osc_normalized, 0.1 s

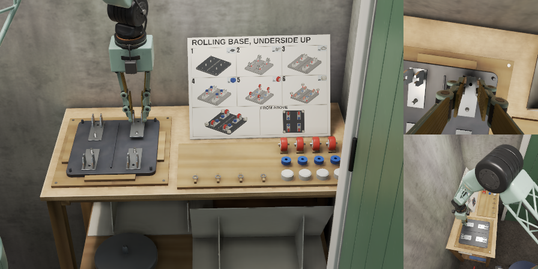R 716 -354 67, 0 0 -100, 1 -100 0, 28. Base. Camera -916 -568 1145, 81 1 -58, 0 -100 -2

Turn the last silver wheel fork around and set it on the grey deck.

[0.000, 0.000, -0.018, 0.000, 0.000, 0.000, 0.80, 0.000, 0.000, 0.000]
